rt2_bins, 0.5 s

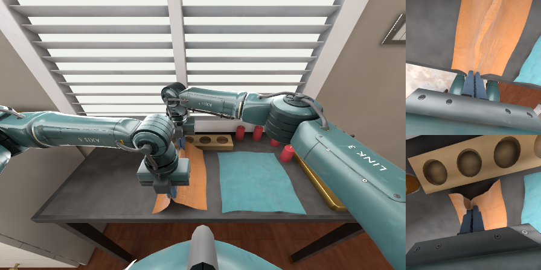R 504 83 74, 0 0 -100, 0 -100 0, 2. L 314 87 73, 1 0 -100, 0 -100 0, 2. Base. Head 0 38. Camera 116 0 435, 79 0 -62, 0 -100 0

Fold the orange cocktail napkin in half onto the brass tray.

0 128 127 141 128 128 128 254 129 127 141 128 128 128 255 128 128 128 128 128
